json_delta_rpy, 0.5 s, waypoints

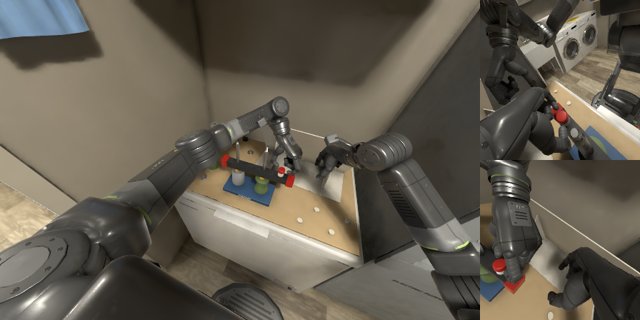R 532 -70 1062, -5 26 -97, 99 17 0, 31, tips 16 15 124, 15 79 125, 6 43 74, -10 40 66, -22 39 59. L 495 48 1039, -25 7 -96, 35 94 -2, 21, tips 17 -22 107, 17 -72 108, 7 -43 74, -10 -41 64, -22 -39 58. Base. Head 23 44. Camera 69 33 1481, 66 29 -70, 40 -92 0

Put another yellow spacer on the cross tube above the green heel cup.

{"right": {"position": {"x": 0.0, "y": 0.1, "z": 0.0}, "thumb": {"thumb_x": 0.6, "thumb_y": -0.1, "thumb_z": 0.4}, "index": {"index_x": 0.0, "index_y": -0.3, "index_z": 0.0}, "middle": {"middle_x": 0.0, "middle_y": 0.0, "middle_z": 0.1}, "little": {"little_x": 0.1, "little_y": 0.0, "little_z": 0.1}}, "left": {"position": {"x": 46.1, "y": 92.5, "z": 60.0}, "rotation": {"roll": 0.8, "pitch": 1.0, "yaw": 32.0}, "thumb": {"thumb_x": -0.5, "thumb_y": -0.2, "thumb_z": 0.3}, "index": {"index_x": 0.0, "index_y": -0.1, "index_z": -0.1}, "middle": {"middle_x": 0.0, "middle_y": 0.1, "middle_z": 0.1}, "ring": {"ring_x": 0.0, "ring_y": 1.0, "ring_z": 1.0}, "little": {"little_x": 0.3, "little_y": 0.0, "little_z": 0.1}}, "base": {"forward": 0.2, "left": 0.0, "turn_left": 0.0}}
